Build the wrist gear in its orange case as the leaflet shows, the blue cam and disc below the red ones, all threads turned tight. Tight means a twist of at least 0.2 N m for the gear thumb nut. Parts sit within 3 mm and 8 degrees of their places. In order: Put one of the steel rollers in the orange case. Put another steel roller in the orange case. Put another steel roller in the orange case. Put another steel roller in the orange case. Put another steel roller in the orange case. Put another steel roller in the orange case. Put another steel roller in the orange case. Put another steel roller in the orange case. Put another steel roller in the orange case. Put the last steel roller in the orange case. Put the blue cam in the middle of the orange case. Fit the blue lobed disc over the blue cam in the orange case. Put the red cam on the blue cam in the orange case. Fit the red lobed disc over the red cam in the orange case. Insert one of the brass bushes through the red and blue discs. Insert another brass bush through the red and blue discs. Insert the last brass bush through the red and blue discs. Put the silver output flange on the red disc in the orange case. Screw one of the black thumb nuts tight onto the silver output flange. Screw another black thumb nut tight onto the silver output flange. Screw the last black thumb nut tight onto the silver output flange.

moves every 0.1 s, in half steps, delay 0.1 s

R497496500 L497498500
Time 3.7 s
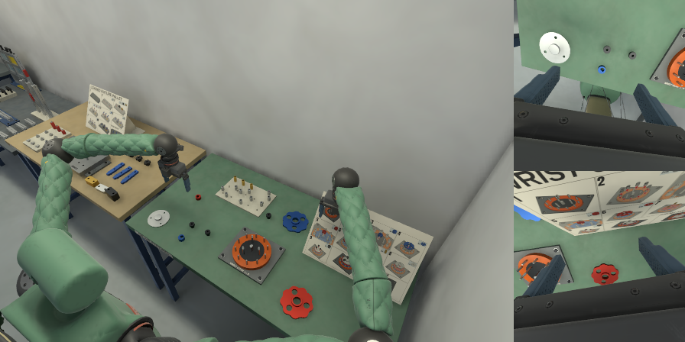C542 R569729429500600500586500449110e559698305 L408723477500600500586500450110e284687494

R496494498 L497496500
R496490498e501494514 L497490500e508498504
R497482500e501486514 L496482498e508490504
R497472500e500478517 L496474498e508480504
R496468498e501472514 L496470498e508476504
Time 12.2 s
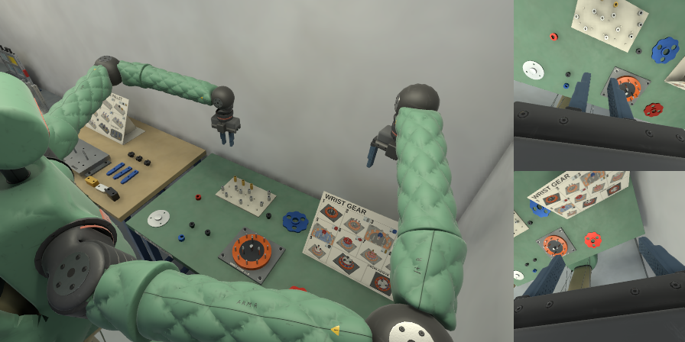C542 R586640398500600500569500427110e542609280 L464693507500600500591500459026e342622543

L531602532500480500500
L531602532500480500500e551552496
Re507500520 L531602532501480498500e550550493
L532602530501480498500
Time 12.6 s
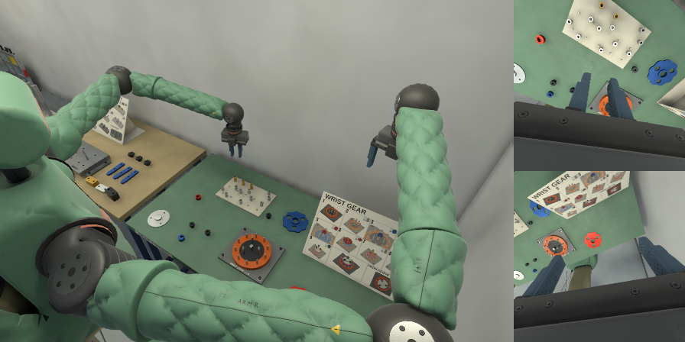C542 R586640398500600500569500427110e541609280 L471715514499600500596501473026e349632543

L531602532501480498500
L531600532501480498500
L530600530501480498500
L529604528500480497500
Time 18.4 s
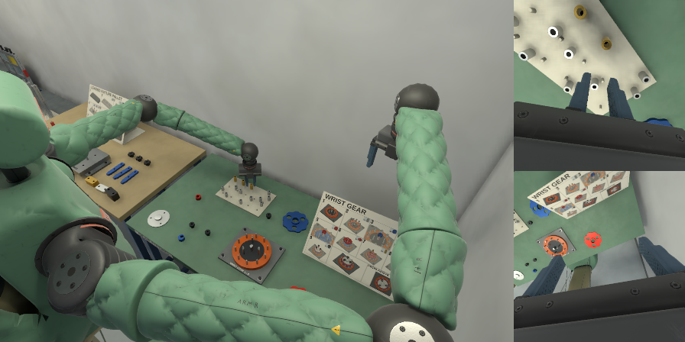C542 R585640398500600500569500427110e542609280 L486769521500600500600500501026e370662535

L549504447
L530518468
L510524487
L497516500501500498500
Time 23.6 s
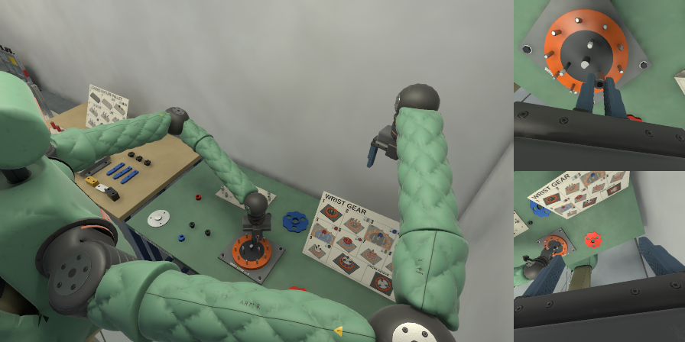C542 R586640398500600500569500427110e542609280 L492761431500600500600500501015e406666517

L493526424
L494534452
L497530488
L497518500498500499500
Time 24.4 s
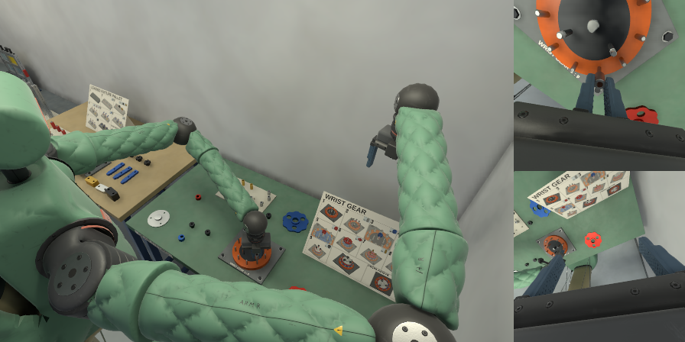C542 R585640398500600500569500427110e542609281 L492768418500600500600500501015e413674509

L496502495
L496510495
L497522498
L497532500
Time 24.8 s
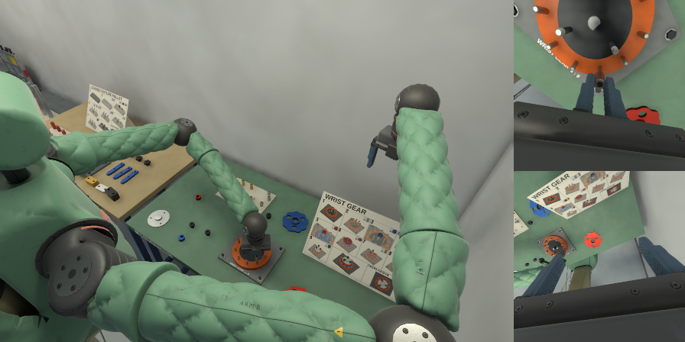C542 R586640398500600500569500427110e542609281 L492770417500600500600500501015e414675508

L497534500
L497528500500500500511
L496516499
L496506499
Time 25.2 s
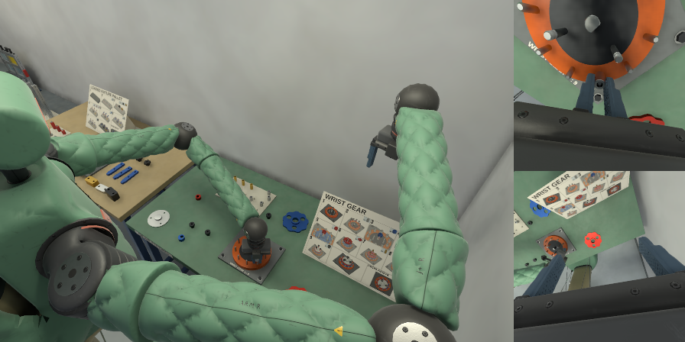C542 R586640398500600500569500427110e542609281 L492777417500600500600500501015e414679506

hold
hold
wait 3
L497478500
L496456502
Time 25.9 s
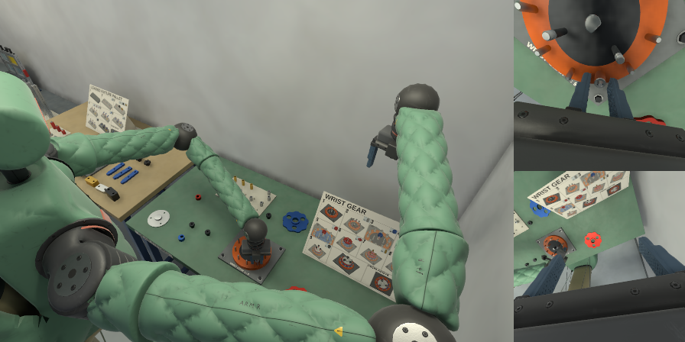C542 R586640398500600500569500427110e542609281 L492778417500600500600500501026e414679506

L498434519
L500428543
L503446575
L502474600
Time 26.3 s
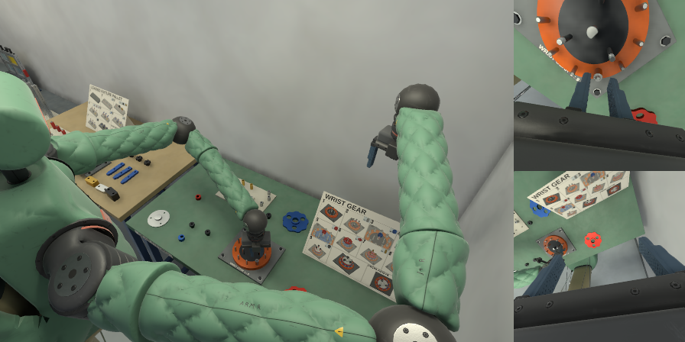C542 R586640398500600500569500427110e542609281 L492766421500600500600500501026e412672511

L505492612
L505498612
L506502610
L506500610
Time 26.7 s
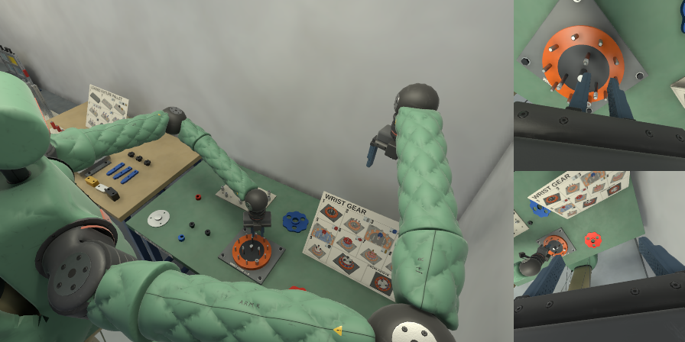C542 R585640398500600500569500427110e542609281 L493763443500600500600500501026e401667520

L505500612e467486523
L505500612
L505500612
L505500612
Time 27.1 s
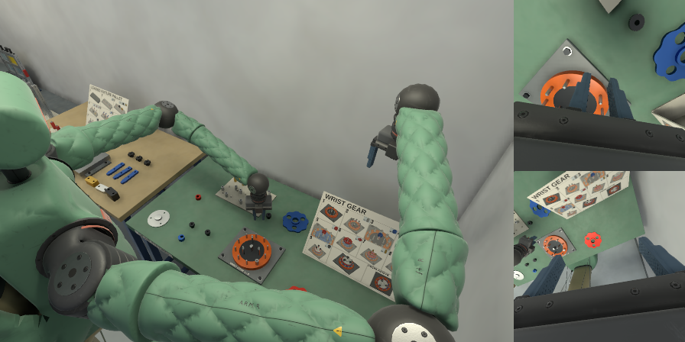C542 R586640398500600500569500427110e542609280 L495764466500600500600500501026e392663526

L505502612
L505504612
L504514604
L503526591
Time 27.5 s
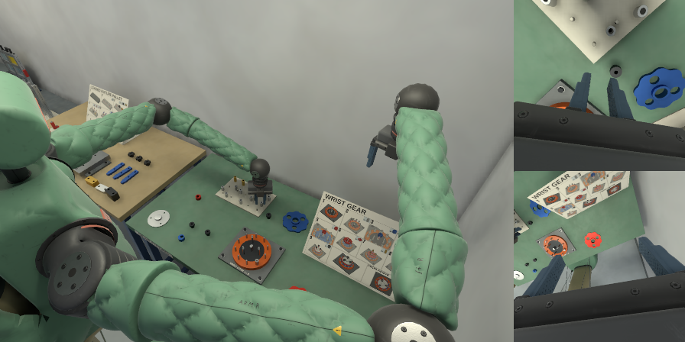C542 R585640398500600500569500427110e542609280 L497765490500600500600500501026e385662530

L502532557
L500532523
L498518503
hold
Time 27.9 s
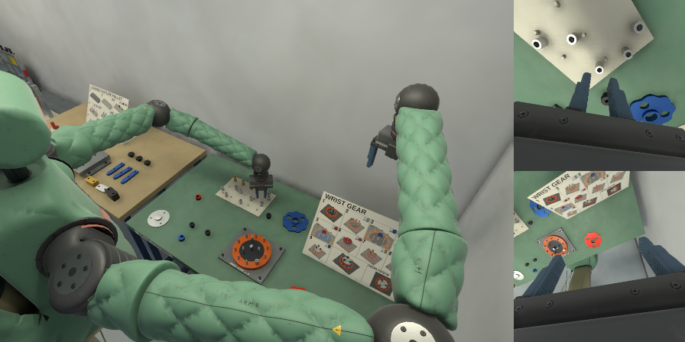C542 R586640398500600500569500427110e542609280 L497772503500600500600500501026e384665529

hold
hold
L497534500
L497564500
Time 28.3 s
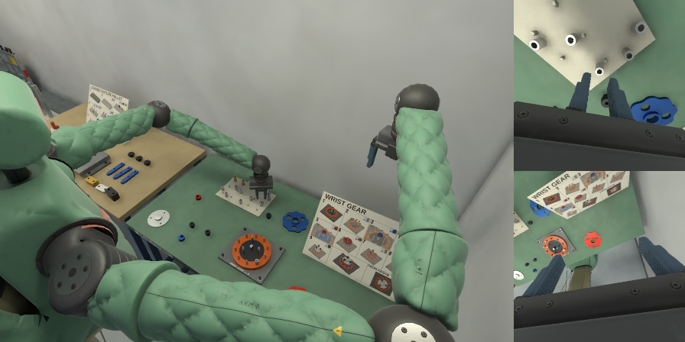C542 R585640398500600500569500427110e542609280 L497773503500600500600500501026e384666529

L494562498
L498530499
L497512498
hold
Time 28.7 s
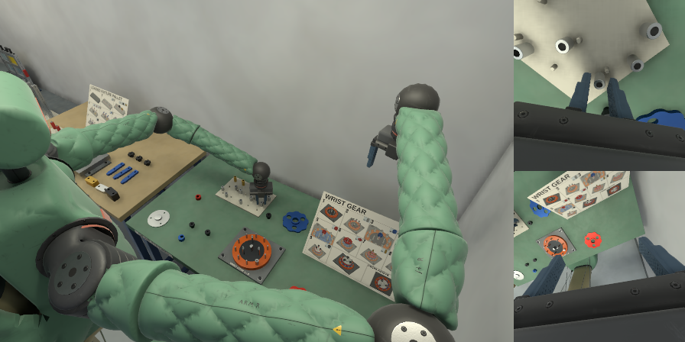C542 R586640398500600500569500427110e542609280 L497784503500600500600500501026e385672527

hold
L497494500501500498474
hold
hold
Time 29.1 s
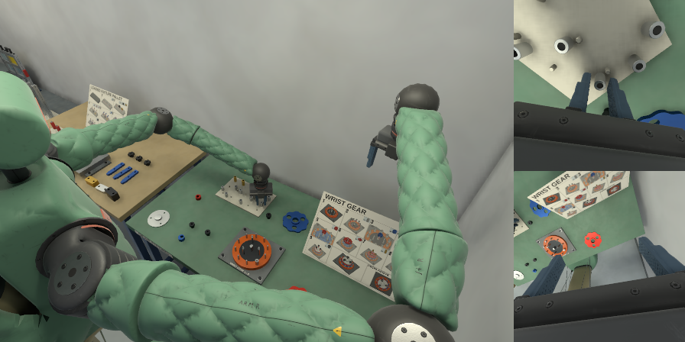C542 R585640398500600500569500427110e542609280 L497784503500600500600500501026e385672527

hold
hold
hold
L497482500
L496460499e510484500
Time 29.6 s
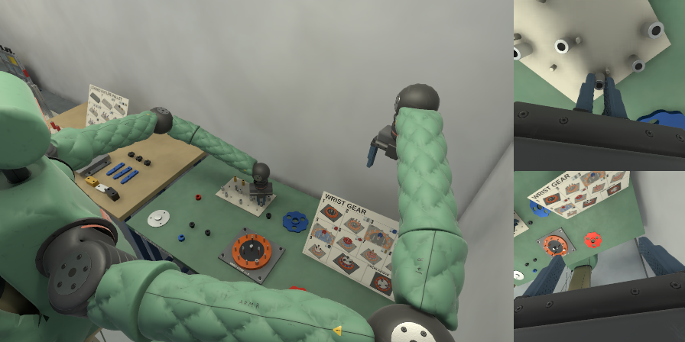C542 R586640398500600500569500427110e542609280 L497784503500600500600500501015e385672527

L497430498e508468506
L495412491e503462510
L489416461e505468506
L482440428499500502500e514482498
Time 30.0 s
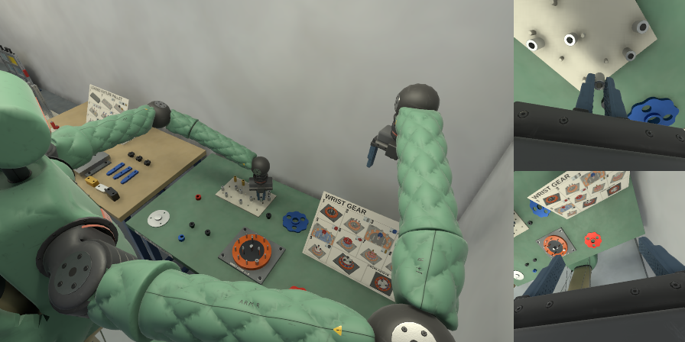C542 R586640398500600500569500427110e542609280 L497772502501600501600499501015e383664530

L480462401e525494491
L479480393e528506486
L477490392e531512483
L478492395e532514482
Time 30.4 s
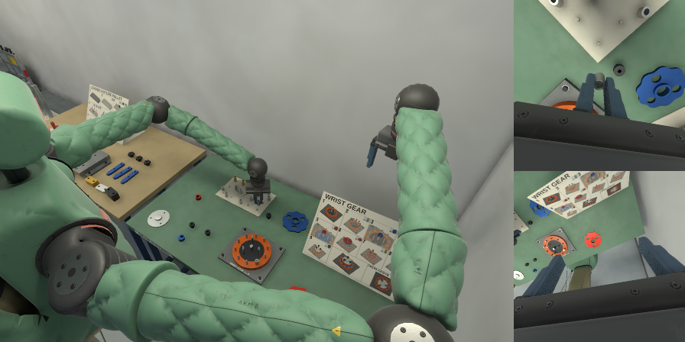C542 R585640398500600500569500427110e542609280 L494763484500600500600500501015e385661530

L474492392e536516480
L476492391e541516476
L477492392e542516475
L477492389
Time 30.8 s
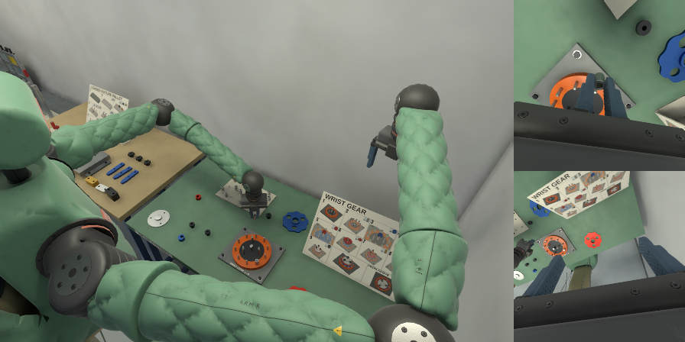C542 R586640398500600500569500427110e542609280 L489762462500600500600500501015e390662527

L476492390
L477492392
L478494395
L476498393
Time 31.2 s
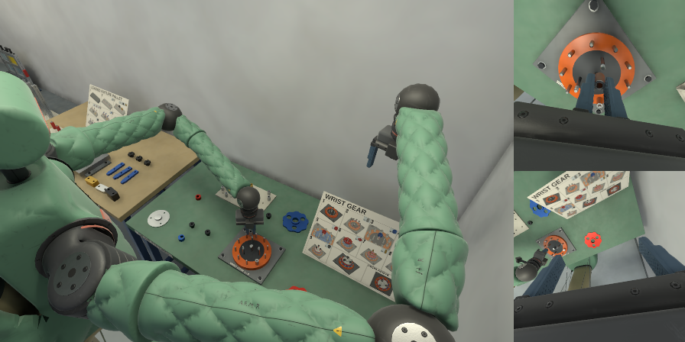C542 R586640398500600500569500427110e542609280 L485761439500600500600500501015e399665522

L479514406
L481532423
L487540455
L494532485
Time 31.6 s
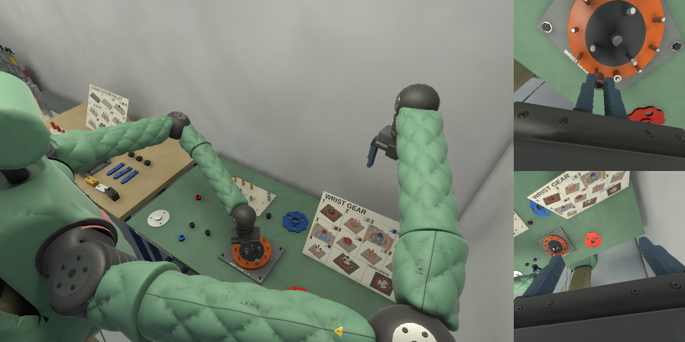C542 R586640398500600500569500427110e542609281 L481764419500600500600500501015e407672514

L497518500
hold
hold
hold
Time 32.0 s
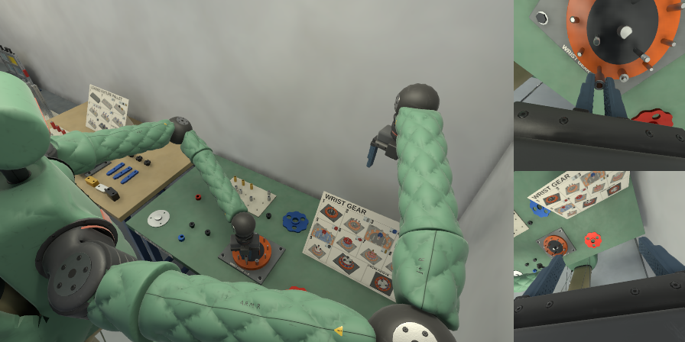C542 R586640398500600500569500427110e542609281 L481769417500600500600500501015e408675512

L498502499
L498508499
L496522499
L496532499
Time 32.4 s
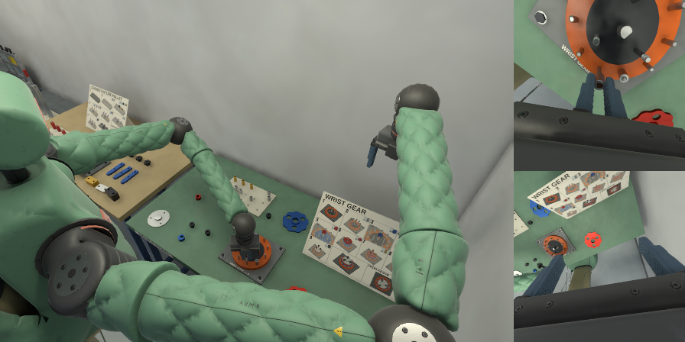C542 R586640398500600500569500427110e542609280 L481770417500600500600500501015e408676512

L497536500
L497530500498500499511e506516489
L497518500
L498506499
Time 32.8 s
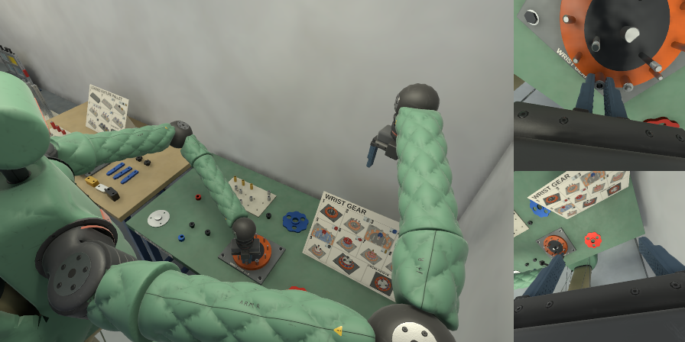C542 R586640398500600500569500427110e542609281 L481777417500600500600500501015e408679510

hold
hold
hold
hold
hold
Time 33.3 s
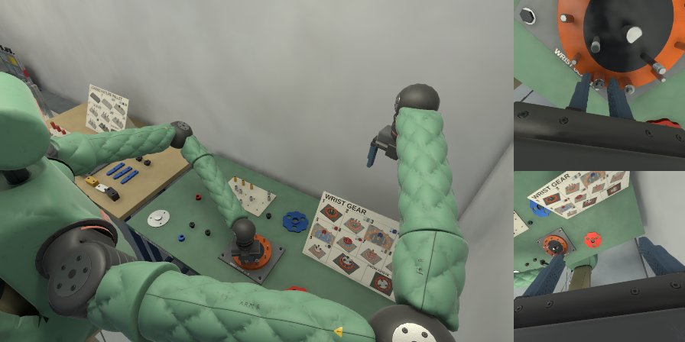C542 R586640398500600500569500427110e542609281 L481778417500600500600500501026e408680510

L497480500
L496460502
L496436515
L494426531
L490442563
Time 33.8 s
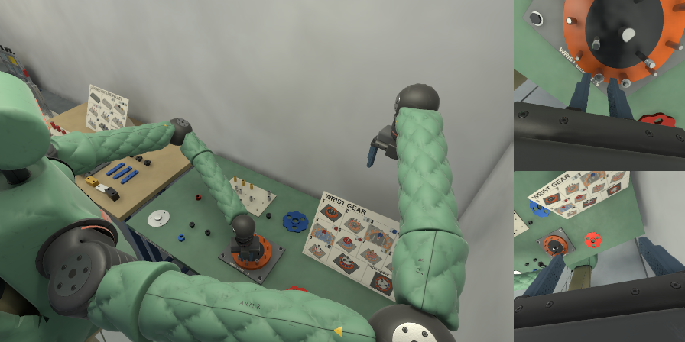C542 R586640398500600500569500427110e542609281 L481771418500600500600500501026e407676513

L486470590
L484490606
L485496605
L487500606
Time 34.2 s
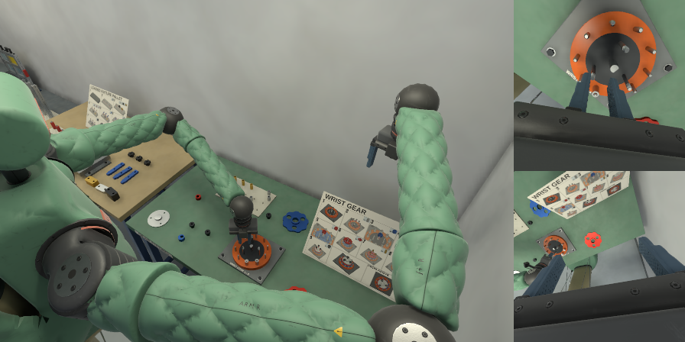C542 R585640398500600500569500427110e542609281 L479763435500600500600500501026e397668522

L487500606
L485500605
L486500607e449480527
L485500605
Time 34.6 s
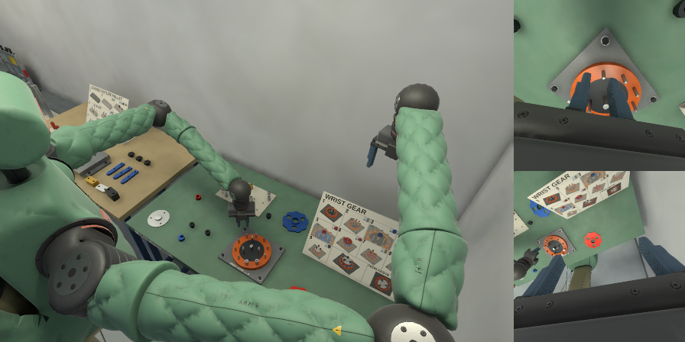C542 R586640398500600500569500427110e542609280 L477764457500600499600500501026e383664530

L486500607
L486502607
L484500609
L487502606
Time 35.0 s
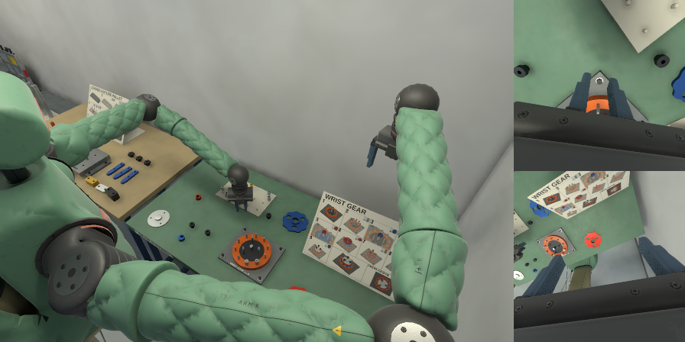C542 R585640398500600500569500427110e542609280 L474765479500600499600500501026e371660535

L488504601
L487516596e481498505
L487528583e492506501
L492532550e504518495
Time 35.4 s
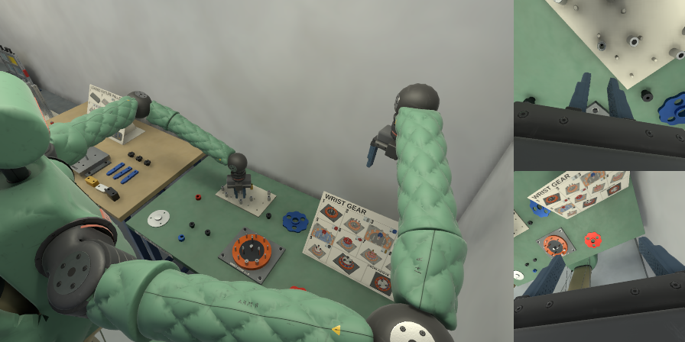C542 R585640398500600500569500427110e542609280 L472767501500600499600500501026e362658538

L494530521
L498516503
hold
L497498498
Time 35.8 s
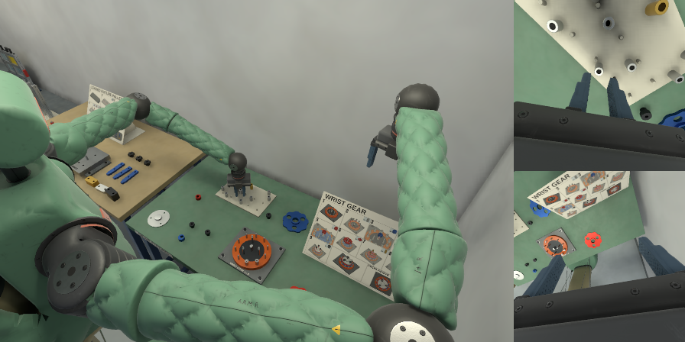C542 R586640398500600500569500427110e542609280 L471773508500600500600500501026e361660538

hold
L496498499
hold
L497516500
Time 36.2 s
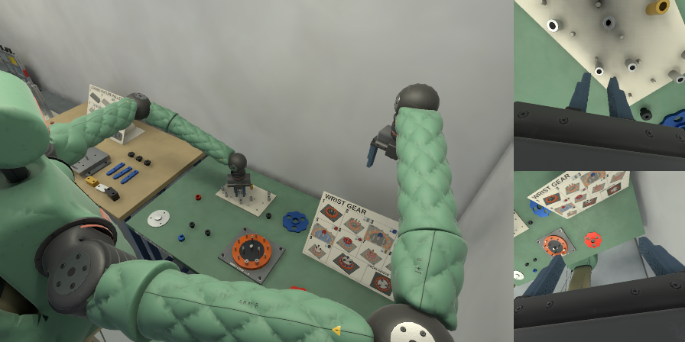C542 R585640398500600500569500427110e542609280 L471773508500600500600500501026e361660538

L497550500
L496564499
L497544500
L497520500
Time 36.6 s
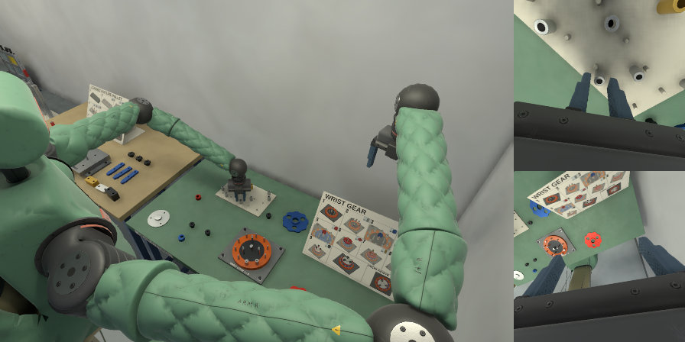C542 R586640398500600500569500427110e542609280 L471782508500600499600500501026e363665537

L497504500
hold
hold
L497496500500500500474
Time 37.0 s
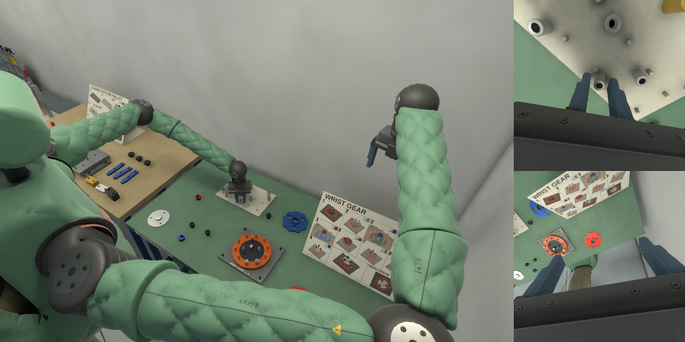C542 R585640398500600500569500427110e542609280 L471784508500600500600500501026e363667536

hold
hold
hold
hold
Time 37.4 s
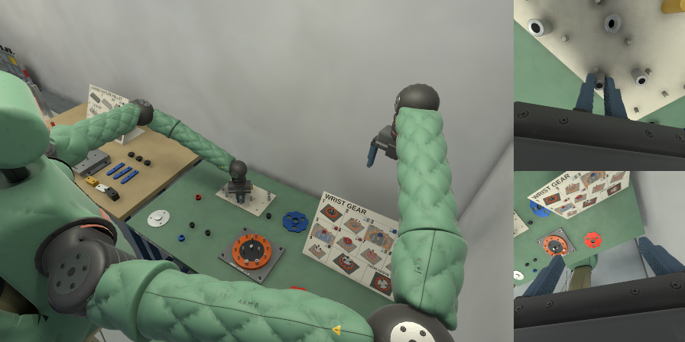C542 R586640398500600500569500427110e542609280 L471784508500600500600500501015e363667536

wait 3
L497480500
L498458496
L507436475
L514432445502498501500
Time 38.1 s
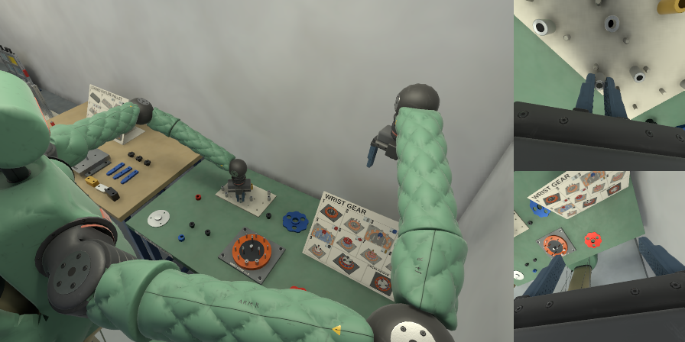C542 R586640398500600500569500427110e542609280 L471780508500600500600500501015e362665537

L525446418
L533464402e567498481
L536478391500498500500e578508474
L536480391e578512471
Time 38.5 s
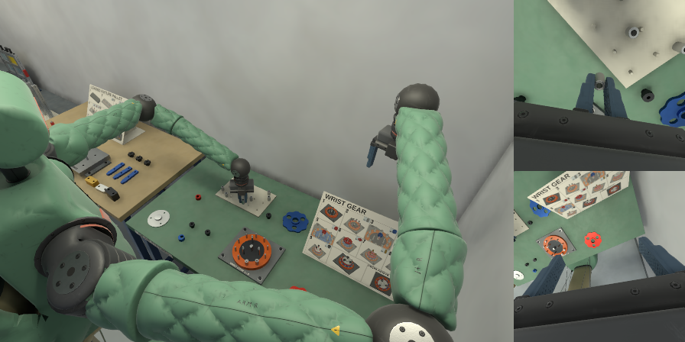C542 R585640398500600500569500427110e542609280 L476769492500600501600500502015e370661536

L534482390498498499500e578516467
L534482393
L533482392
L535482388500498500500
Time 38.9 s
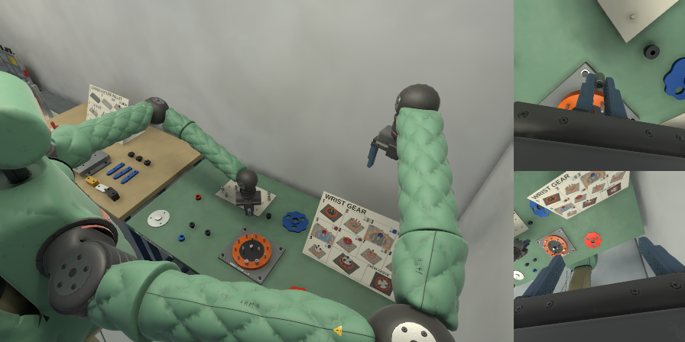C542 R586640398500600500569500427110e542609280 L484766470500600500600500503015e384662530

L534482390
L536484391500498500500
L537484390498498499500
L536486391e581516441
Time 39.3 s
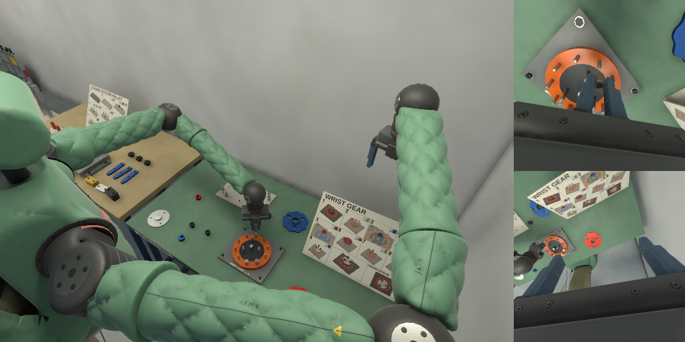C542 R586640398500600500569500427110e542609280 L492763447500600501600500505015e399665521

L530502405
L523520417501498498500
L513532450
L503534480
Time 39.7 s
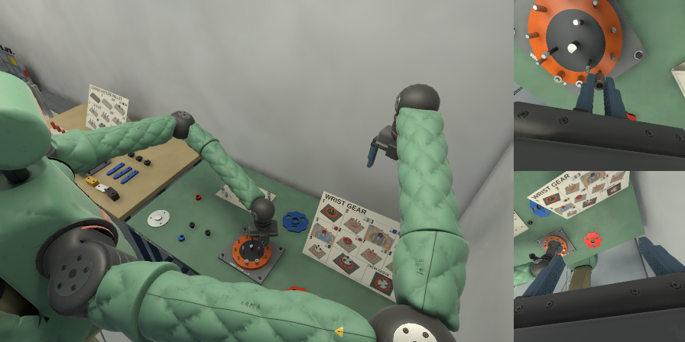C542 R586640398500600500569500427110e542609281 L500764426500600500600500506015e414669510

L497520500
hold
L496498502
hold
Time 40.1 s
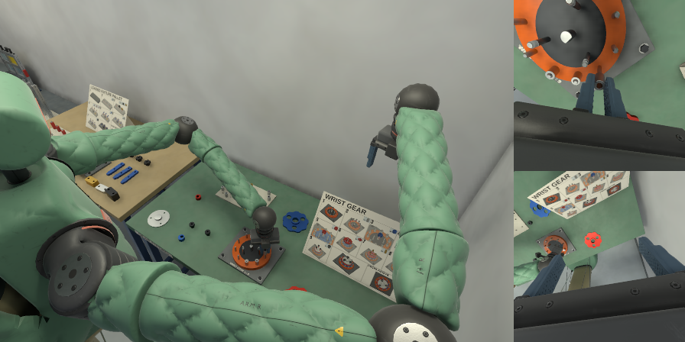C542 R585640398500600500569500427110e542609281 L500769424500600500600500506015e415672508

hold
hold
L497502500
L497510500
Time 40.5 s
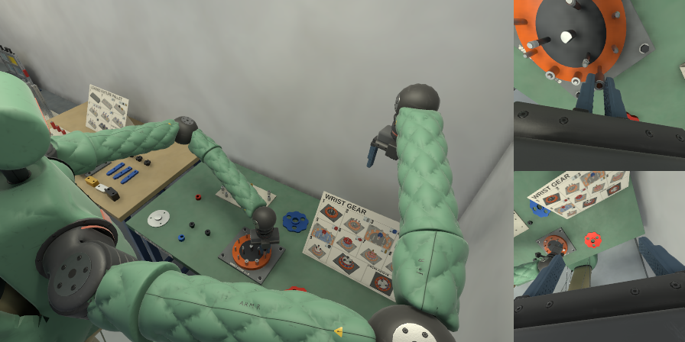C542 R586640398500600500569500427110e542609280 L500769424500600500600500506015e415672508

L497522500
L497532500
L497534500
L498528499500500500511
